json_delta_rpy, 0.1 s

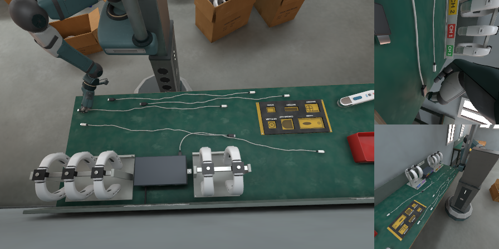R 329 365 36, 71 12 -69, -18 98 0, 18, tips 15 24 124, 15 70 125, 7 43 74. Base. Camera -291 789 989, 4 -33 -94, -100 -3 -3

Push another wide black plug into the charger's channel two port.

{"arm": {"position": {"x": 4.4, "y": 0.7, "z": -4.4}, "rotation": {"roll": 0.0, "pitch": 0.0, "yaw": -0.6}, "grip": 0.18}}
